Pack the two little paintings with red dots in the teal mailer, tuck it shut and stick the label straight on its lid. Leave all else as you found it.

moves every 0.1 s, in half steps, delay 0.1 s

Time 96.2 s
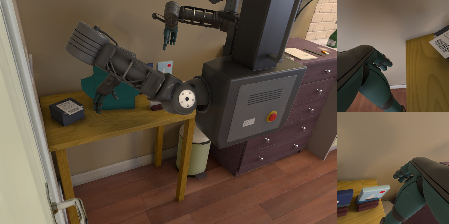C531 R501608598491600501522501598096t515488623i521606624m504606625r487607622e591571561 L436647502498599511563492577096t515512623i521394624m504394625r487393622e441559436

hold
R500496500 L500496500
R500486500e500486500 L500484500e500484500
R500470500e500470500 L500470500e500468500
R500458500e500458500 L499458502e500458500
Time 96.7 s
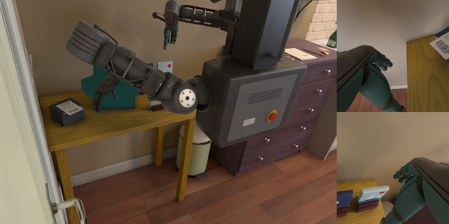C531 R501605598491600501522501598096t515488623i521606624m504606625r487607622e591569561 L436644502498599511563492577096t515512623i521394624m504394625r487393622e441558436

R500450500e499454497 L500450500e502456497
R500452500e498456499 L500452500e502458497
R500458500e498460499 L500460500e500460500
R500462500e500462500 L500462500e499462502
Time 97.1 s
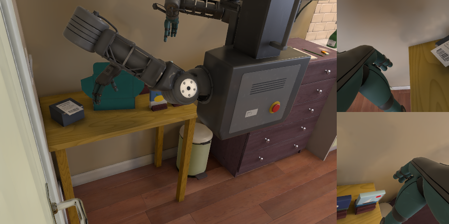C531 R501595598491600501522501598096t515488623i521606624m504606625r487607622e591560561 L436634502498599511563492577096t515512623i521394624m504394625r487393622e441549435

R500462500e500460500 L500462500e500460500
R500460500e500460500 L500460500e500460500
R500460500e500460500 L500460500e500460500
R500460500e500460500 L500460500e500460500
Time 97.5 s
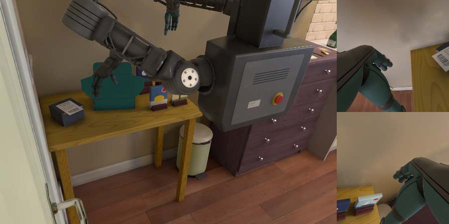C531 R501586598491600501522501598096t515488623i521606624m504606625r487607622e591551561 L436625502498599511563492577096t515512623i521394624m504394625r487393622e441540435

R500462500e500460500 L500462500e500460500
R500464500e500462500 L500464500e499462502
R500472500e501466503 L500472500e497464505
R500484500e501478503 L500486500e497476505
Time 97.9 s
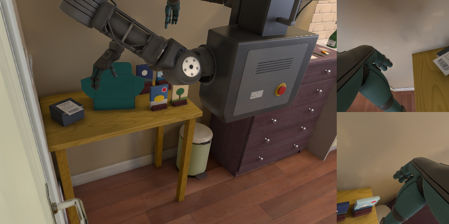C531 R501578598491600501522501598096t515488623i521606624m504606625r487607622e591543561 L436617502498599511563492577096t515512623i521394624m504394625r487393622e441531435

R500496500
L501500498
hold
hold
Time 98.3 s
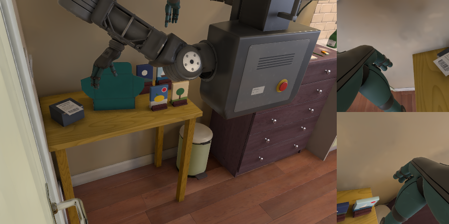C531 R501577598491600501522501598096t515488623i521606624m504606625r487607622e591540561 L436616502498599511563492577096t515512623i521394624m504394625r487393622e441528436

hold
B500499502
B500498507
B500497514
B500495521
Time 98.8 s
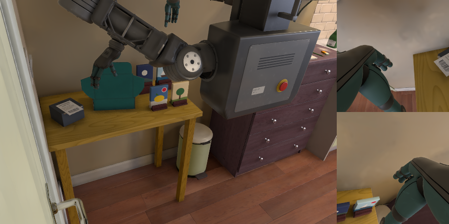C531 R500577598491600501521501598096t515488623i521606624m504606625r487607622e590540562 L436616501498599511563492578096t515512623i521394624m504394625r487393622e441528435

B500493528
B500492534
B499490541
B499488546
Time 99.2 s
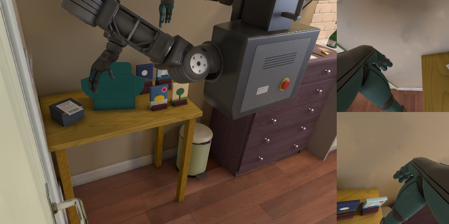C531 R492577593491600500513501599096t515488623i521606624m504606625r487607622e584540564 L435616491497599511556492582096t515512623i521394624m504394625r487393622e446528426

B499486552
B497484557
B496482562
B496481566
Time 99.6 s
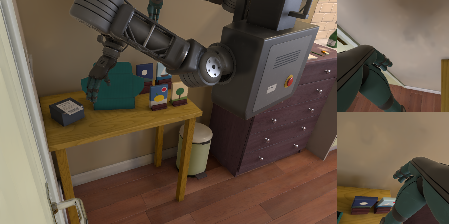C531 R477577581491600499498501600096t515488623i521606624m504606625r487607622e573540567 L437616472495599511543492590096t515512623i521394624m504394625r487393622e457528409

B494480570
B492479574
B491477578
B489477580
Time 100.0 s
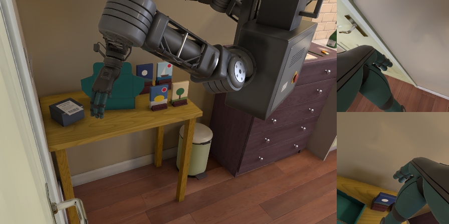C531 R462577561492600497477501597096t515488623i521606624m504606625r487607622e559540568 L446616446493599510523492597096t515512623i521394624m504394625r487393622e479528389

B487477581
B485477583
B483477584
B482478585
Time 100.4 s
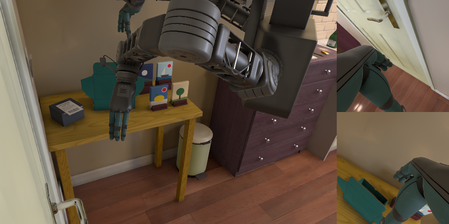C531 R452577533493600495454501589096t515488623i521606624m504606625r487607622e544540563 L465616417491599508499492600096t515512623i521394624m504394625r487393622e511528370

B481480585
B480482584
B479483582
B478485581
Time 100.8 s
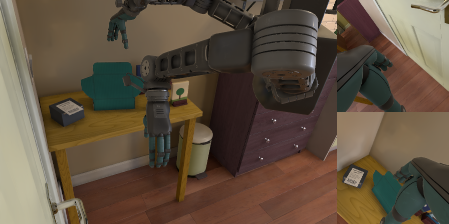C531 R451577499494600494433501574096t515488623i521606624m504606625r487607622e533540551 L493616390489599505473492596096t515512623i521394624m504394625r487393622e550528356

B478487579
B479489576
B480491572
B482492568
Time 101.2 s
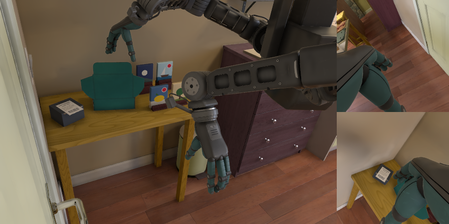C531 R460577466496600492417501556096t515488623i521606624m504606625r487607622e527540536 L527616370489599503451492587096t515512623i521394624m504394625r487393622e590528351

B483494564
B484496559
B485497554
B487498549
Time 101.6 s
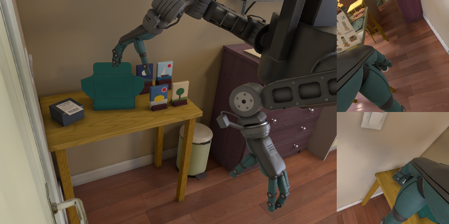C531 R473577439497600492408501538096t515488623i521606624m504606625r487607622e525540521 L557616358488599500435492576096t515512623i521394624m504394625r487393622e622528351

B489498543
B491499537
B492500531
B494499525
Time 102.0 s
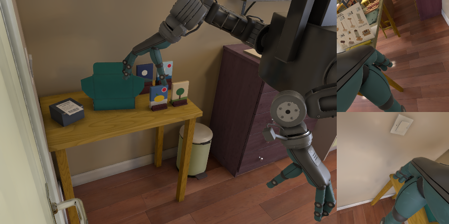C531 R485577422498600492403501526096t515488623i521606624m504606625r487607622e525540510 L579616353488599499426492566096t515512623i521394624m504394625r487393622e645528354

B496499518
B498500511
hold
hold
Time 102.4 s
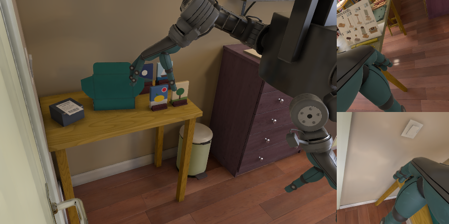C531 R490577414499600491402501520096t515488623i521606624m504606625r487607622e526540505 L588616351489599498422492562096t515512623i521394624m504394625r487393622e654528357

hold
hold
L501504503503498502500
L499508509508496506500
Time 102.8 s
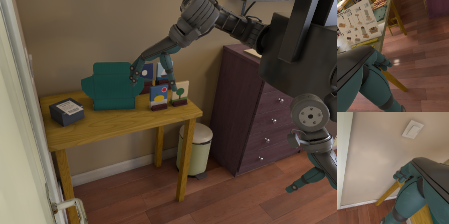C531 R490577414499600491402501520096t515488623i521606624m504606625r487607622e525540505 L588616351489599498422492562096t515512623i521394624m504394625r487393622e654528357

L499514516516496509500e515508496
L496518524522494513500e519510496
L493522531527490517500e526516494
L487524540533488523500e530524492
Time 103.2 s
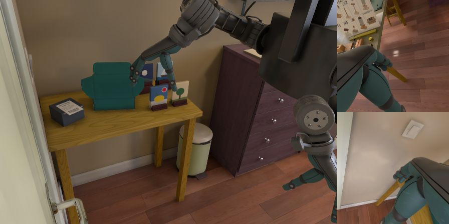C531 R490577414499600491402501520096t515488623i521606624m504606625r487607622e525540505 L587619354482598508421481558096t515512623i521394624m504394625r487393622e657530356

L480522547539484527500e537530489
L472518554544482531500e540536489
L462510559548478536500e541540490
L452500562552474541500e546548490
